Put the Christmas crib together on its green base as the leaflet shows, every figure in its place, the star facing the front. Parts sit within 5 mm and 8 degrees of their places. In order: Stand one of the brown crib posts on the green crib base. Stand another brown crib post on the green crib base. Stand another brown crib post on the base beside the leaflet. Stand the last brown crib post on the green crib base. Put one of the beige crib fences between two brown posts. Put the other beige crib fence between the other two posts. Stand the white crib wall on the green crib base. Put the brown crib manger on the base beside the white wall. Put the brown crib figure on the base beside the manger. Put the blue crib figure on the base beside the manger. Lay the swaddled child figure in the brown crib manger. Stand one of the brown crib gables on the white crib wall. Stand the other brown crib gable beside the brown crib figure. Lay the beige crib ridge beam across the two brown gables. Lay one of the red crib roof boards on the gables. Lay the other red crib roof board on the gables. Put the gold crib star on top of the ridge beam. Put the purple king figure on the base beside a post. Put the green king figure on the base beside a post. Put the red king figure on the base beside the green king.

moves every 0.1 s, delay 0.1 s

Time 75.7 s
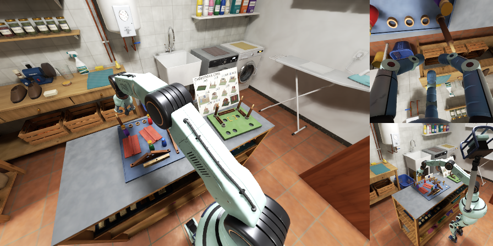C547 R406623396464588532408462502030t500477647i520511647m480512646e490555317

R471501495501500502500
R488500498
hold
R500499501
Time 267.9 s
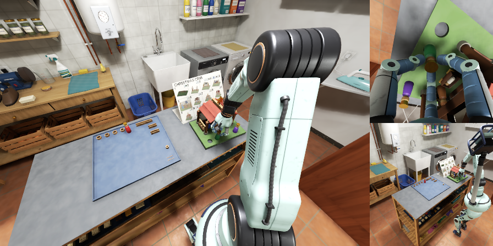C547 R555647371496600502460496592026t500478646i518510646m482510646e547522309

hold
R500493500i501501501
R500480500
R500464500t500499501
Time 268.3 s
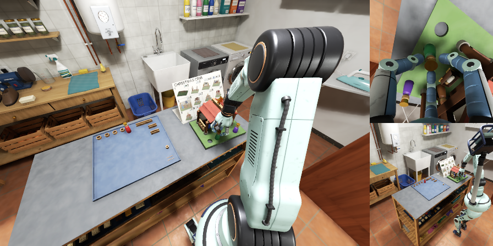C547 R555644371496600502460496592031t500477646i521512647m480512646e547522308

R500450500
R494444500
R483445502500501501500
R466459504
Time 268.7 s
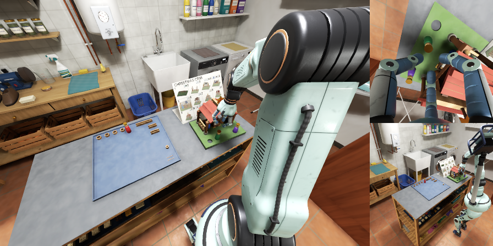C547 R552622371495600503460495592032t500476647i521512647m479512646e545515297

R450483505501501502500
R440500507502501502500
R436508508502501503500
R436511508502501503500
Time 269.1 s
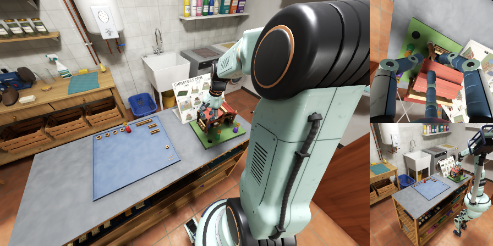C547 R531615373494600505462493592032t500476647i521512647m479512646e541514292

R436512507502502503500
R436512507502502504500
R437512507502501504500
R437512507502501503500
